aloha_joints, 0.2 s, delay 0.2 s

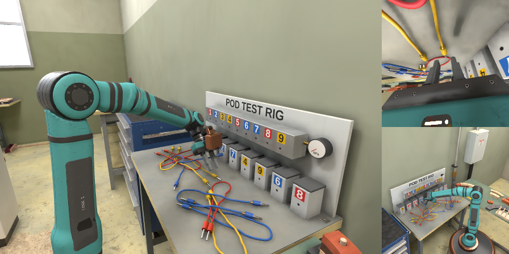R joints -6 0 115 -38 80 117, 601 -80 51, -10 -62 -78, 99 -16 0, 27. Camera -60 -607 479, 68 68 -28, 70 -71 -2
[-0.104, 0.003, 1.999, -0.667, 1.397, 2.046, 0.24]

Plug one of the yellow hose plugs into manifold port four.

[-0.095, 0.029, 2.036, -0.674, 1.360, 2.101, 0.24]
